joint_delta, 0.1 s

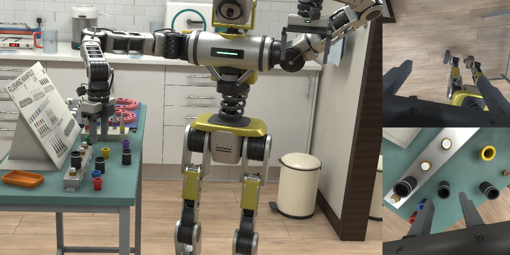R joints 97 53 -105 87 -85 81 135, 493 -309 112, 0 0 -100, -98 21 0, 43. L joints -13 130 43 106 135 -99 40, 338 272 389, 0 0 -100, 0 -100 0, 110. Torso joints 472. Base. Camera 1832 334 626, -92 -24 -30, -27 96 5

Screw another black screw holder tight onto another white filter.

R496534506610476497340500 B500500500
